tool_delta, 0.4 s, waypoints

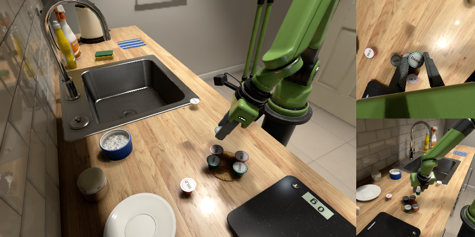R 108 381 398, -38 92 13, 31 0 95, 36. Camera 457, -1 64 77, 100 2 0

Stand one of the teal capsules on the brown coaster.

R467491497499499504495
